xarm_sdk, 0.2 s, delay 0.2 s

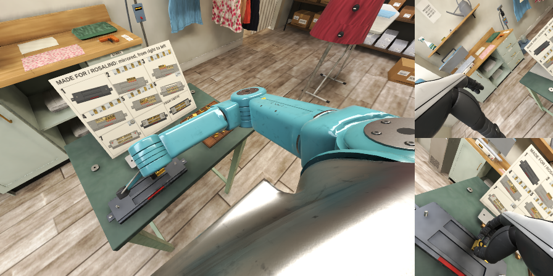R 414 -40 40, -7 -1 -100, 99 7 -7, 14, tips 15 32 124, 23 60 125, 6 61 125. L 504 353 420, 0 0 -100, -100 0 0, 96, tips 15 12 123, 21 -106 124, 4 -106 125. Base. Head -38 52. Camera 119 -46 520, 49 -38 -79, -61 -79 0
right.set_servo_cartesian([414.4, -39.5, 40.4, -175.7, 0.1, 93.8])
right.set_gripper_position(122)
right.move_thumb(15.1, 31.9, 124.0)
right.move_index(23.4, 60.3, 125.2)
right.move_middle(6.1, 61.1, 125.0)
left.set_servo_cartesian([503.5, 352.7, 419.7, 180.0, 0.0, -90.0])
left.set_gripper_position(850)
left.move_thumb(15.2, 12.0, 123.1)
left.move_index(21.2, -105.7, 124.2)
left.move_middle(4.1, -106.2, 125.3)
base.move(0.0, 0.0, 0.0)
head.move(-37.8, 51.9)

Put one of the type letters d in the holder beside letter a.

right.set_servo_cartesian([411.7, -42.4, 37.9, -180.8, -0.1, 93.8])
right.set_gripper_position(3)
right.move_thumb(16.3, 41.0, 121.7)
right.move_index(22.6, 55.4, 123.8)
right.move_middle(5.7, 57.3, 122.9)
left.set_servo_cartesian([503.5, 352.7, 419.8, 180.0, 0.0, -90.0])
base.move(-0.1, -0.1, 0.0)
head.move(-37.7, 51.9)
